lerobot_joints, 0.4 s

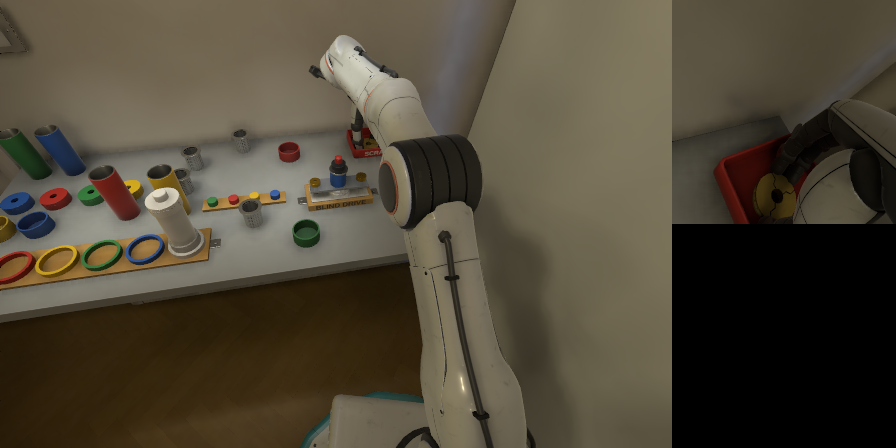R joints -18 43 56 -55 75 48, 827 147 26, 0 1 -100, 77 -64 0, 48, tips 21 28 177, 34 97 178, 9 98 178, -14 62 79, -31 60 72. Torso joints 291. Base. Camera 21 165 556, 66 6 -75, 10 -100 0
{"j1.pos": -18.2, "j2.pos": 43.3, "j3.pos": 55.5, "j4.pos": -55.4, "j5.pos": 75.1, "j6.pos": 47.8, "grip.pos": 35, "thumb_x.pos": 21.0, "thumb_y.pos": 28.2, "thumb_z.pos": 176.8, "index_x.pos": 33.7, "index_y.pos": 97.4, "index_z.pos": 177.9, "middle_x.pos": 8.7, "middle_y.pos": 97.8, "middle_z.pos": 178.2, "ring_x.pos": -14.2, "ring_y.pos": 61.5, "ring_z.pos": 79.4, "little_x.pos": -31.4, "little_y.pos": 59.6, "little_z.pos": 72.1, "t1.pos": 291.2, "forward.pos": 0.0, "left.pos": 0.0, "turn_left.pos": 0.0}

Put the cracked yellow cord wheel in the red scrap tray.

{"j1.pos": -18.2, "j2.pos": 43.2, "j3.pos": 55.5, "j4.pos": -55.4, "j5.pos": 75.2, "j6.pos": 47.7, "grip.pos": 37, "thumb_x.pos": 20.9, "thumb_y.pos": 26.9, "thumb_z.pos": 176.9, "index_x.pos": 33.9, "index_y.pos": 98.6, "index_z.pos": 178.1, "middle_x.pos": 8.8, "middle_y.pos": 99.1, "middle_z.pos": 178.4, "ring_x.pos": -14.3, "ring_y.pos": 61.9, "ring_z.pos": 79.1, "little_x.pos": -30.7, "little_y.pos": 59.1, "little_z.pos": 72.4, "t1.pos": 291.2, "forward.pos": 0.1, "left.pos": 0.1, "turn_left.pos": 0.0}
